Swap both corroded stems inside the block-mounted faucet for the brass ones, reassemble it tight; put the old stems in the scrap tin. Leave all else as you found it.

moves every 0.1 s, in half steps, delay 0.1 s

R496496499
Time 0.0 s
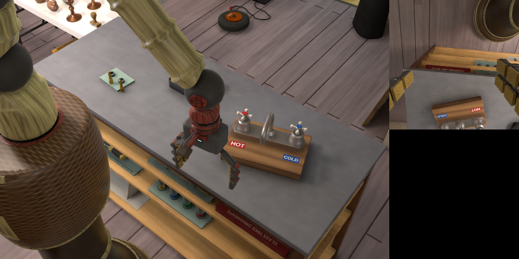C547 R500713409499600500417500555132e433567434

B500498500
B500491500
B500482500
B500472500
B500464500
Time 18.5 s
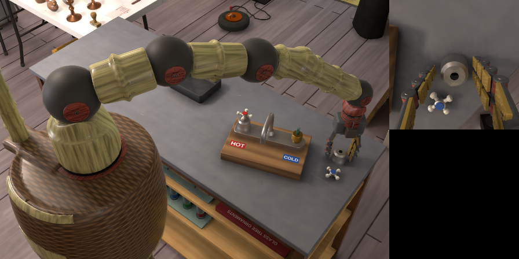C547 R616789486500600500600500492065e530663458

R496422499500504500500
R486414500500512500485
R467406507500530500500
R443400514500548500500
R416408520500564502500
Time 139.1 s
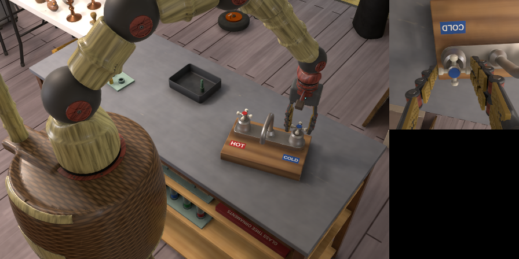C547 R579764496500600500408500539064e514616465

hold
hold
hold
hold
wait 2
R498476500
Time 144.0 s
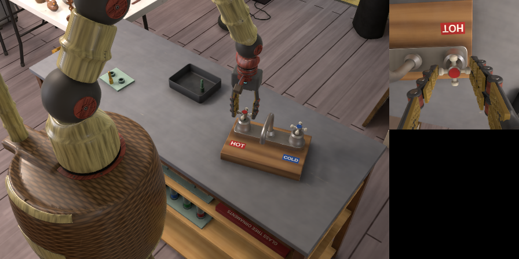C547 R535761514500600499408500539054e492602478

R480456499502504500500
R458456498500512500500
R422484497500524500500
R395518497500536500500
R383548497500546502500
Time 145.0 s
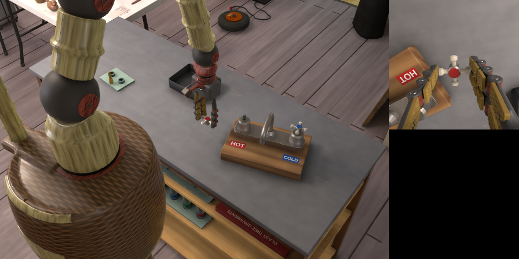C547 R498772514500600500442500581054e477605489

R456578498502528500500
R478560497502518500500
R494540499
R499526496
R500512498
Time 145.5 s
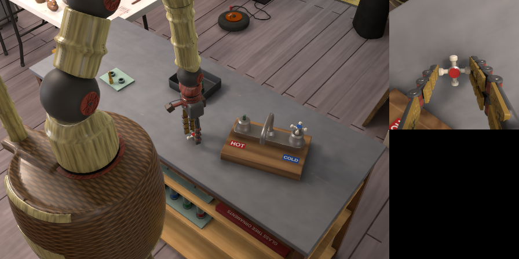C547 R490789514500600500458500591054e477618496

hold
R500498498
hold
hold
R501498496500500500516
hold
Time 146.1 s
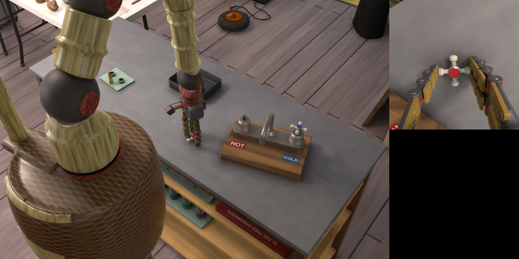C547 R490790514500600500458500591054e477618496

hold
R500498498
hold
hold
hold
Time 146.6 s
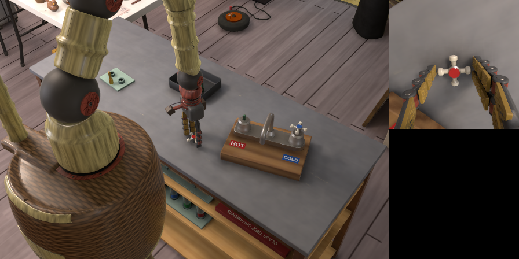C547 R490790514500600500458500591070e477618496

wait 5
R503498496
hold
R502498498
hold
hold
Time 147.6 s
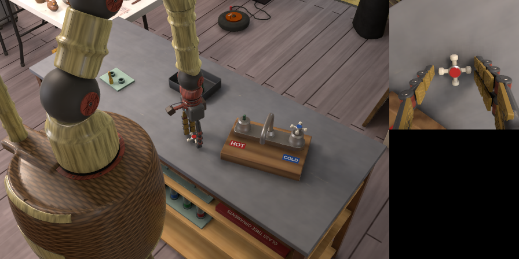C547 R490791514500600500458500591070e477619496

hold
R501478496
R501458496500502500494
R506436499500508500500
R514426498500520500500
R542416500500540500500
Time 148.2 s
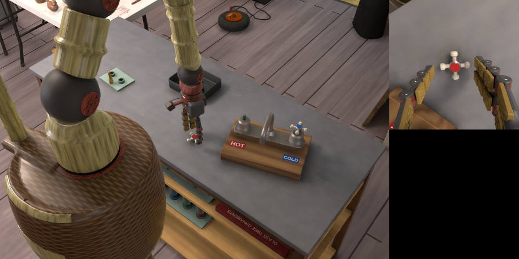C547 R490784514500600500460500591070e476612493

R569414498500560502500
R591418499500578502500
R599428498500586502500
R605436501500588500500
R607444500498586500500
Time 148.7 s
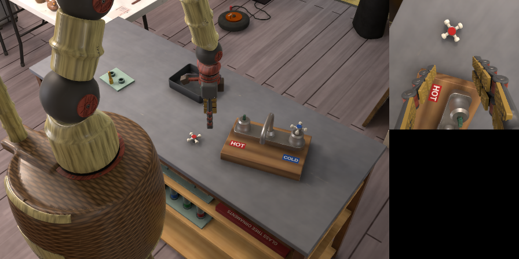C547 R510762514500600500520500598064e482597481

R607456502498578500500
R599470500500564500500
R573490501500544498500
R545506499500524498500
R516510498500510498500
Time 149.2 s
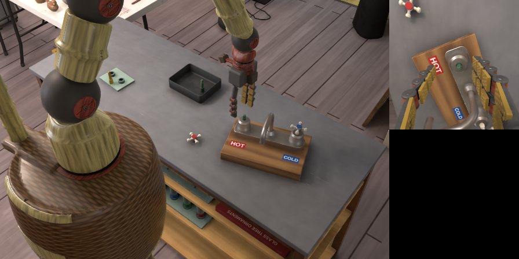C547 R534755514499600500569500572064e490598477

hold
hold
hold
hold
hold
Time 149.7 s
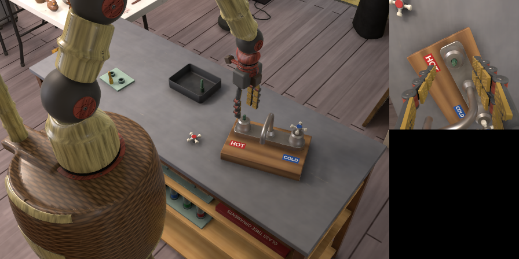C547 R535757514500600500571500570064e491599477

hold
R498496500
hold
R496496499
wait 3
R498518500
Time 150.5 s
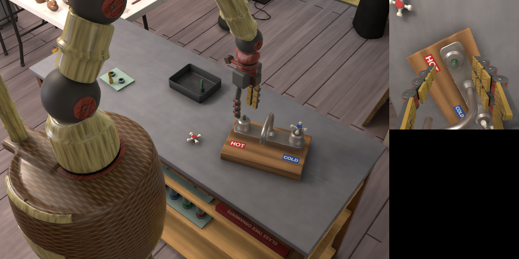C547 R535757514500600500571500570064e491599477

R498542500
R496564497
R500568500500500500500
R496556497
R498536498500500498480
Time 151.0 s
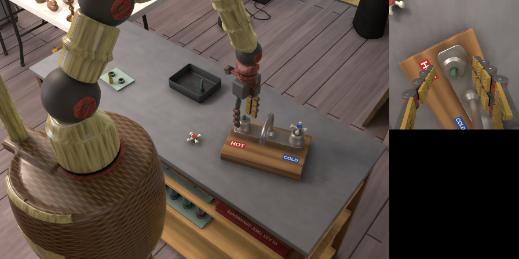C547 R535771514499600500571501570064e495610481

R498516498
hold
R498498500
hold
hold
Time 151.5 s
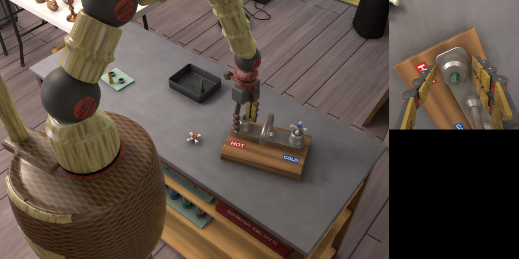C547 R535774514500600500571500570058e496612481

hold
hold
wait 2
R498496500500500500495
hold
hold
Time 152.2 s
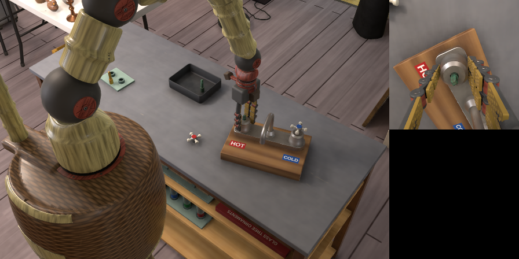C547 R535774514500600500571500570048e496612482

R496476497
R496454497
R498434498
R496430497
R498426500
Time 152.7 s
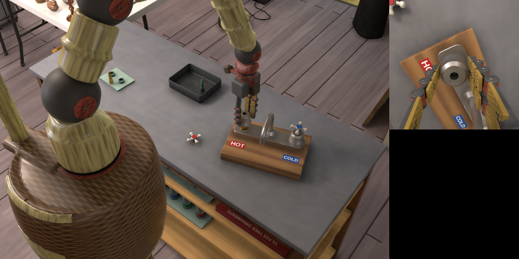C547 R535763514501600500571499570048e493603479

R491430505500504502500
R462452523500512502500
R427482542500522502500
R405522555498534500500
R400550560500542500500
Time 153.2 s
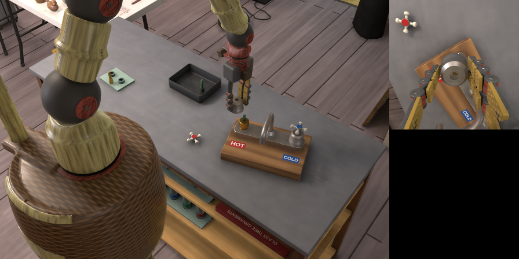C547 R526754520500600500578500562048e486596479

R403572554502546500500
R412582550502546500500
R425592543502544500500
R436596535502538500500
R457586520504528501500
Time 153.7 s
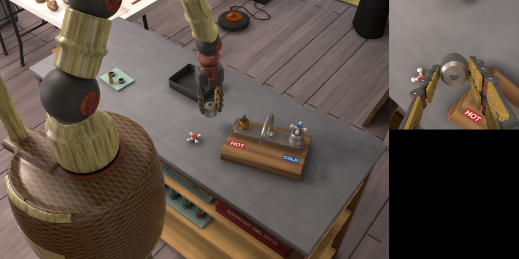C547 R502777535500600498597500525048e477612498

R478568509504518501500
R494546501
R500530498
R502512498
hold
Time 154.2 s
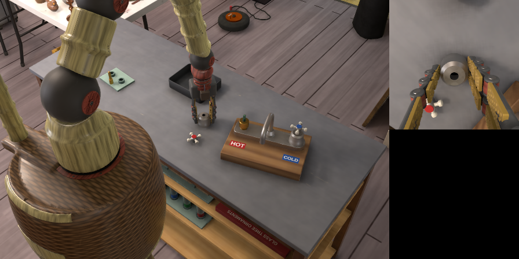C547 R499789536500600500598500517048e477622502

R500498498500500500504
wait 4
R501498496
hold
hold
R500498498500500500516
hold
hold
hold
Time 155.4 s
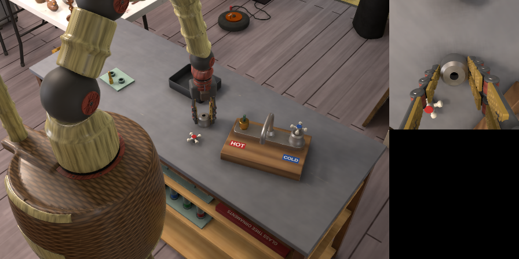C547 R500789536500600500598500517048e477622502

hold
hold
hold
hold
hold
hold
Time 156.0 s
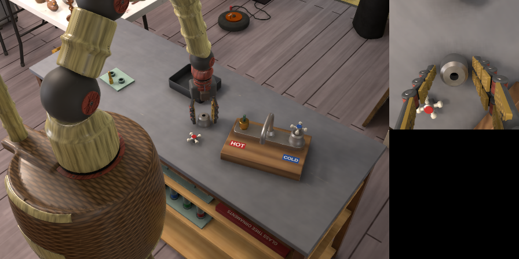C547 R500789536500600500598500517064e477622502

hold
hold
R503496496
hold
hold
R501498496
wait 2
R500478498
R500458498
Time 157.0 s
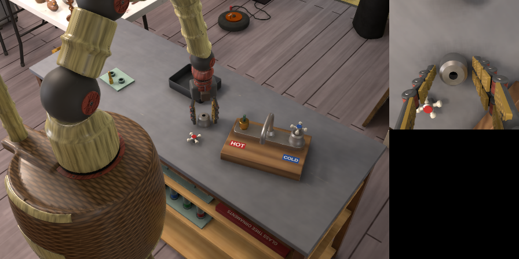C547 R500789536500600500598500517064e477622502

R500436498500502500500
R501428492500506500486
R518414488500520500500
R536408477500536500500
R560410462500552500500
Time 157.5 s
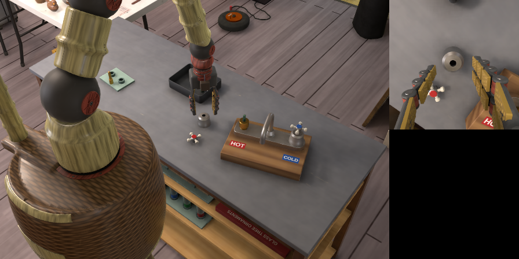C547 R502772535500600500600500508064e476606495

R578422449500562502500
R593436443500566502500
R598450440498568502500
R598468440498562500500
R591482445498552500500
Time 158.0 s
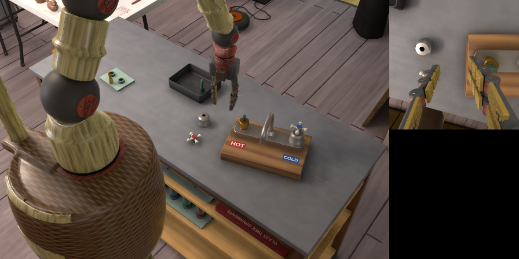C547 R522756522499600500589501455050e485596480

R567500455498534500500
R543512472498520498500
R518512488
R503504496500502498500
hold
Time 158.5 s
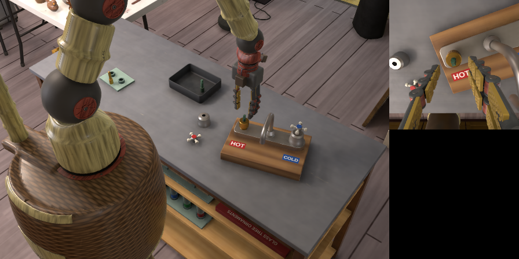C547 R535757514500600500577500436050e491599477

hold
hold
R498496500
hold
R496496501
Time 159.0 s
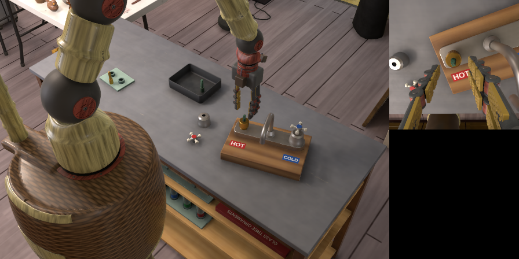C547 R535757514500600500577500436050e491599477

hold
hold
hold
R498516500
R498538500
R498558498
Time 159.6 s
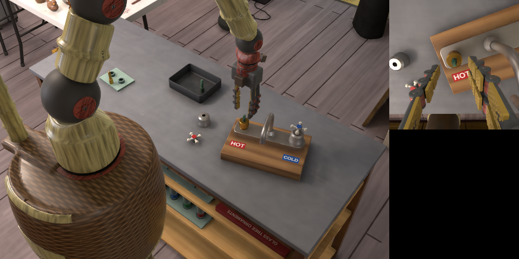C547 R535759514500600500577500436050e492602478

R500562500
R496552497
R496534497500500498475
R498514498
hold
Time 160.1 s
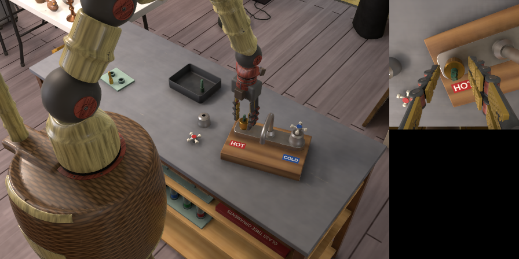C547 R535772514500600500577500436050e495610481

R498498500
hold
hold
hold
hold
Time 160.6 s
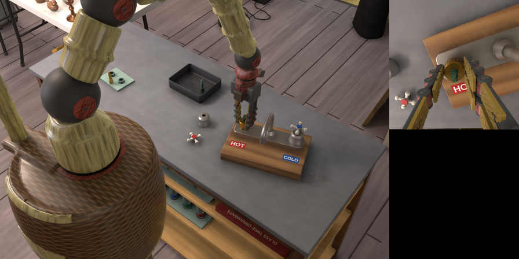C547 R535772514500600500577500436034e495611481

hold
hold
R498496500500472500500
R498496500500442500500
R498496500500412500500
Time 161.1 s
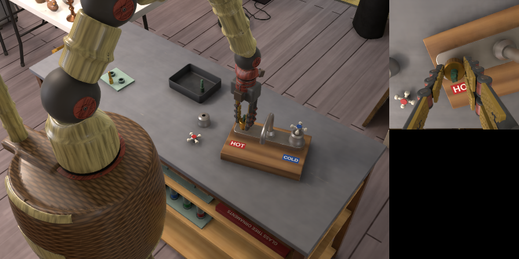C547 R535772514500600500584500446034e495611481

R498496500500394500500
R498496500500384500500
R498496502500382500500
R498496502500380500500
R498496502500380500500
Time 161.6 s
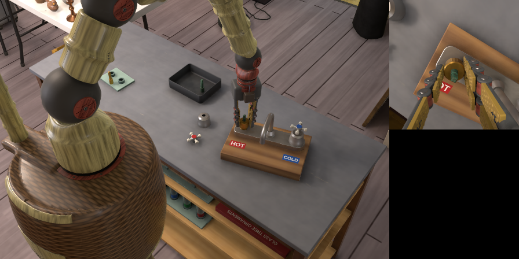C547 R535772514500600500593500537034e496611481

R496496501500380500500
R496496501500382498500
R496496499500382498500
R496496499500380498500
R494496499500380498500
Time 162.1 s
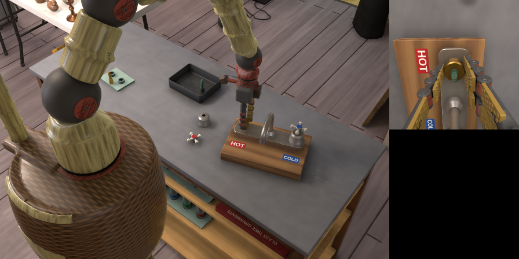C547 R535772514499600500515500599034e496611481

R494496499500380498500
R494496499500382498500
R494496499500382500500
R494496497500382498500
R494496497500380498500
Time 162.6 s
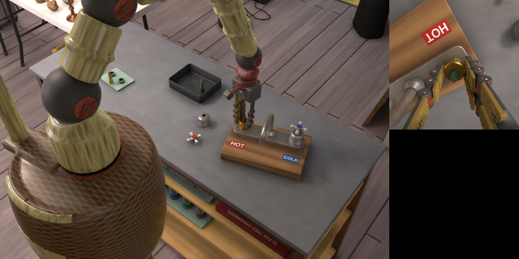C547 R535772514500600500422500563034e495611481

R494496497500380498500
R496496497498380498500
R496496497498382498500
R496496497500382498500
R496496497500380498500
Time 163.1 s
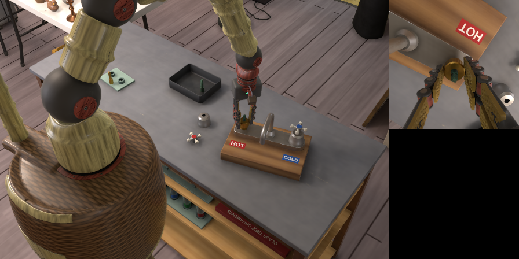C547 R535772515499600500406499465034e496611481

R496496497500380498500
R498496498500380498500
R498496498500382498500
R498496498500382498500
R498496498502384498510
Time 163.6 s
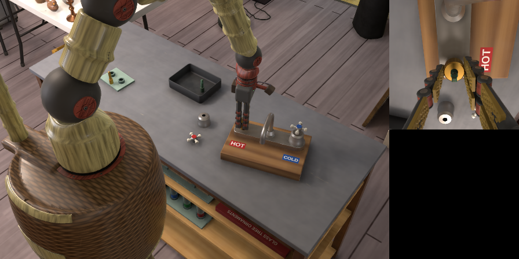C547 R535772514499600499484499401034e495611481

R498496498502400498509
R498496498502422498500
R498496498502454498500
hold
hold
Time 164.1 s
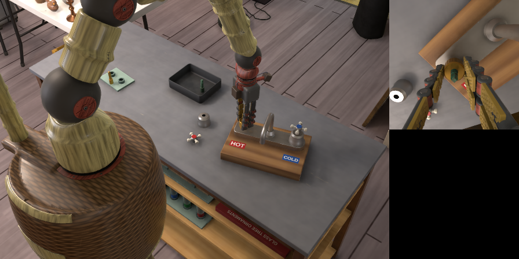C547 R535772514500600499548500412034e495611481

hold
hold
hold
hold
hold
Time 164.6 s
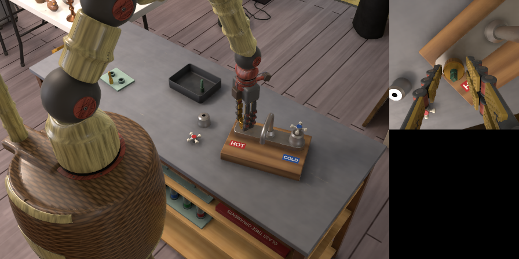C547 R535772514500600500549500413043e495610481

R500498500500528500500
R498496500500558500500
R498496500500588500500
R498496500500606500500
R498498500500616500500
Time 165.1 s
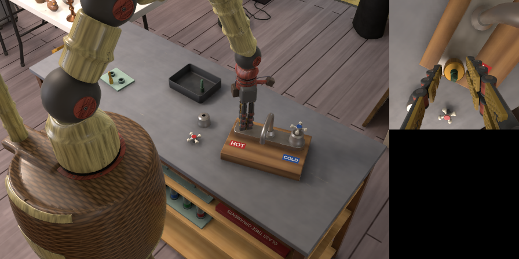C547 R535772514500600500496500400043e495610481

R498496498500618500500
R498496498500618500500
R498496498500620500500
R498498500500620500500
R498496500500618500500
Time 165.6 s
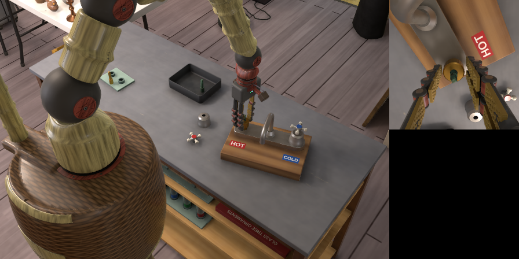C547 R535772514500600500417500444043e495610481

R498496500500618500500
R498496498500618500500
R498498498500618500500
R498496498500620500500
R498496500500620500500
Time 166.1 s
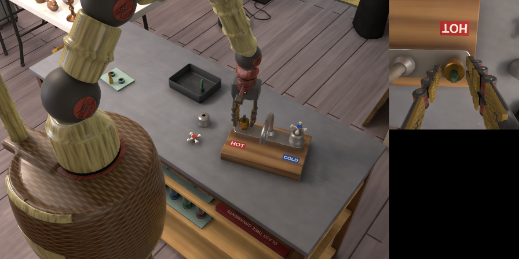C547 R535772514500600500410500543043e495611481

R498496500500618498500
R496498499500618498500
R496496497502618500500
R498496498502618500500
R498496498500620500500
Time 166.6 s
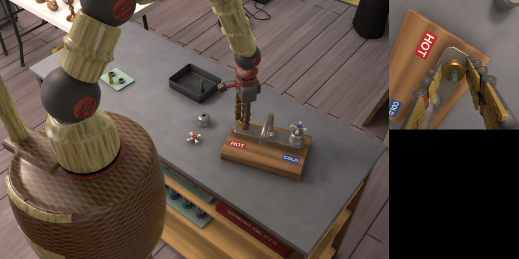C547 R535772514500600500502500600043e495610481

R498498500500620500500
R498496500500618500500
R498496500502618500500
R498496498502618500500
R498496498500620500500
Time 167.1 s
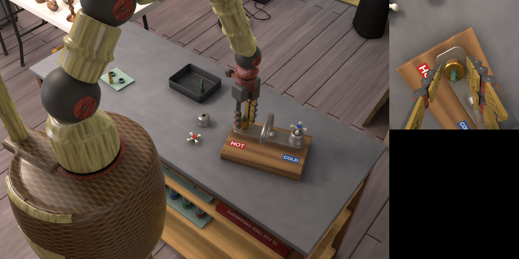C547 R535772514500600500587500549043e495610481

R498496498500618500500
R498498500500618500500
R496498499500616500486
R498496500500600500500
R498496500500578500500
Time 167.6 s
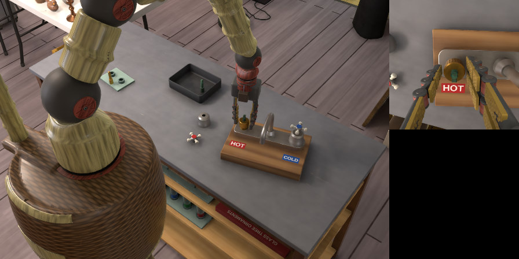C547 R535772514500600500589500454043e495611481

R498496498500546500500
hold
hold
hold
R498496498500500498493
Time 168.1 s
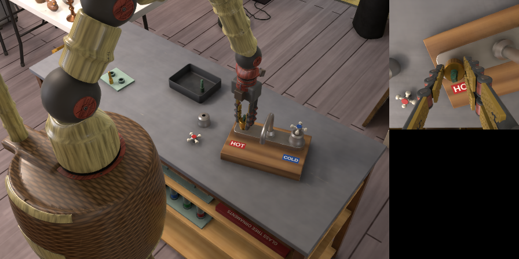C547 R535772514500600500577500436034e495611481

R498496500500500498504
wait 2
R498496498500472500500
R498496498500442500500
R498496498500412498500
R498496500500392498500
R498496500500382500500
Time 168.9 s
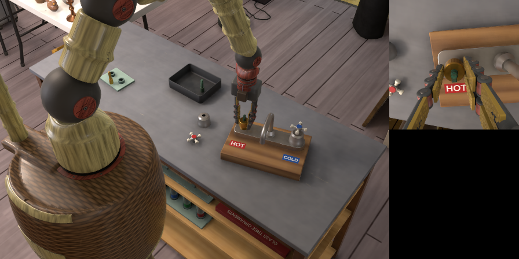C547 R535772514500600500597500476034e495610481

R498496500500382498500
R498496500500382498500
R498496500500382498500
R498496500500380498500
R498496500500380498500
